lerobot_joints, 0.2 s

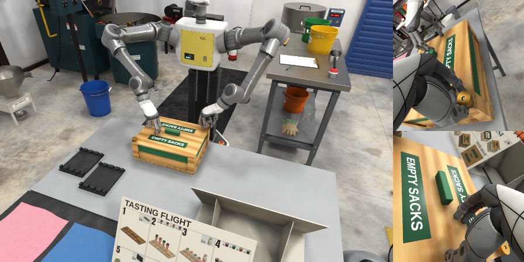R joints 93 45 -105 98 70 -25 38, 731 -24 128, 0 0 -100, 65 76 1, 54, tips 13 16 134, 26 86 135, 7 87 135, -11 43 71. L joints 111 62 -147 105 19 20 65, 629 233 131, 1 0 -100, -32 95 -1, 13, tips 16 -36 133, 26 -71 136, 7 -60 133, -11 -46 60. Torso joints 714. Base. Camera 1699 489 918, -77 -23 -60, -30 95 2
{"right_j1.pos": 92.9, "right_j2.pos": 45.3, "right_j3.pos": -105.1, "right_j4.pos": 97.9, "right_j5.pos": 70.3, "right_j6.pos": -25.1, "right_j7.pos": 38.3, "right_grip.pos": 52, "right_thumb_x.pos": 12.9, "right_thumb_y.pos": 15.9, "right_thumb_z.pos": 133.5, "right_index_x.pos": 25.6, "right_index_y.pos": 86.3, "right_index_z.pos": 135.1, "right_middle_x.pos": 7.3, "right_middle_y.pos": 86.7, "right_middle_z.pos": 134.8, "right_ring_x.pos": -10.6, "right_ring_y.pos": 43.1, "right_ring_z.pos": 71.0, "left_j1.pos": 110.8, "left_j2.pos": 62.0, "left_j3.pos": -147.2, "left_j4.pos": 105.3, "left_j5.pos": 19.4, "left_j6.pos": 19.5, "left_j7.pos": 65.1, "left_grip.pos": 13, "left_thumb_x.pos": 16.3, "left_thumb_y.pos": -36.1, "left_thumb_z.pos": 133.2, "left_index_x.pos": 25.9, "left_index_y.pos": -71.3, "left_index_z.pos": 135.9, "left_middle_x.pos": 6.6, "left_middle_y.pos": -60.4, "left_middle_z.pos": 133.0, "left_ring_x.pos": -10.7, "left_ring_y.pos": -46.1, "left_ring_z.pos": 60.4, "t1.pos": 714.0, "forward.pos": 0.0, "left.pos": 0.0, "turn_left.pos": 0.0}

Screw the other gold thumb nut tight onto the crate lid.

{"right_j1.pos": 92.4, "right_j2.pos": 45.4, "right_j3.pos": -104.9, "right_j4.pos": 97.9, "right_j5.pos": 69.2, "right_j6.pos": -24.9, "right_j7.pos": 39.0, "right_grip.pos": 49, "right_thumb_x.pos": 13.5, "right_thumb_y.pos": 19.8, "right_thumb_z.pos": 133.1, "right_index_x.pos": 25.6, "right_index_y.pos": 86.4, "right_index_z.pos": 135.1, "right_middle_x.pos": 7.3, "right_middle_y.pos": 86.8, "right_middle_z.pos": 134.8, "right_ring_x.pos": -10.6, "right_ring_y.pos": 43.1, "right_ring_z.pos": 71.0, "left_j1.pos": 110.9, "left_j2.pos": 61.8, "left_j3.pos": -147.4, "left_j4.pos": 105.3, "left_j5.pos": 19.4, "left_j6.pos": 19.7, "left_j7.pos": 65.2, "left_grip.pos": 0, "left_thumb_x.pos": 16.3, "left_thumb_y.pos": -35.1, "left_thumb_z.pos": 133.2, "left_index_x.pos": 25.9, "left_index_y.pos": -72.3, "left_index_z.pos": 135.9, "left_middle_x.pos": 6.7, "left_middle_y.pos": -61.4, "left_middle_z.pos": 133.0, "left_ring_x.pos": -10.6, "left_ring_y.pos": -45.7, "left_ring_z.pos": 60.5, "t1.pos": 713.8, "forward.pos": -0.1, "left.pos": 0.0, "turn_left.pos": 0.0}
